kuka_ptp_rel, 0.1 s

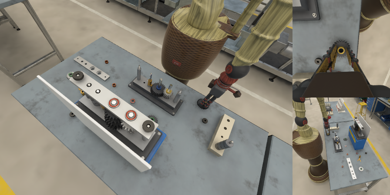R joints -45 17 53 103 0 7 134, 306 274 33, 0 0 -100, -100 0 0, 34. Torso joints 416. Base. Camera 839 164 675, -46 -24 -86, -58 81 8

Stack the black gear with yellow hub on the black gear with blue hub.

PTP_REL {A1 0.09, A2 0.02, A3 0.01, A4 -0.03, A5 0.34, A6 -0.02, A7 -0.40}
GRIP(0.0)
